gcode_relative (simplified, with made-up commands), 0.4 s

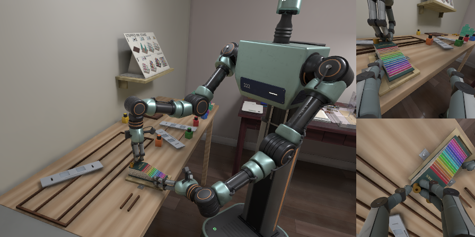R 619 -194 72, 0 0 -100, 12 99 0, 16, tips 0 -17 146, 12 16 146, -12 16 146. L 525 -53 33, -5 -98 -21, -100 5 0, 126, tips 0 75 145, 12 -74 147, -12 -74 147. Base. Camera 957 594 615, -52 -76 -39, -83 55 5

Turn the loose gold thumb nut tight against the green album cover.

T1 G91 G1 X1.8 Y0.7 Z-0.2 A0.1 B0.0 C45.3 S15.8
